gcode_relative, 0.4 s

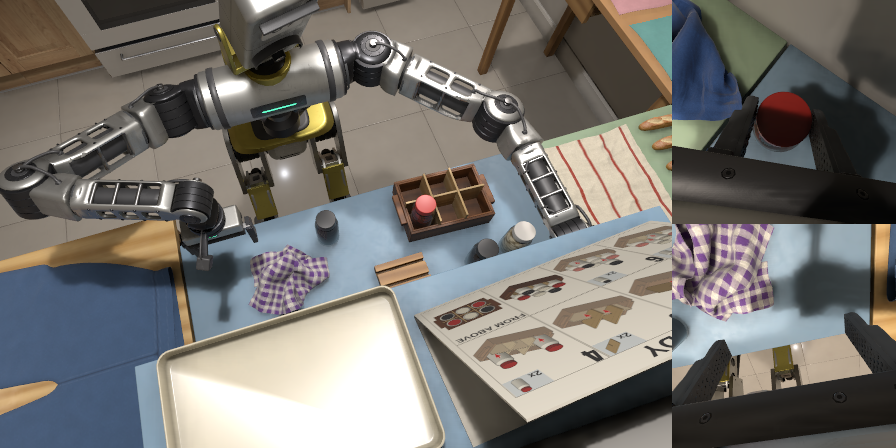R 327 -187 981, 0 0 -100, 0 -100 0, 110. L 676 508 922, 62 28 -73, 41 -91 0, 49. Base. Camera 713 -22 1849, -38 7 -92, 28 96 -4

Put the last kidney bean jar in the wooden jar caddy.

T2 G91 G1 X0.5 Y0.2 Z0.4 A0.0 B0.0 C0.0 S38.3
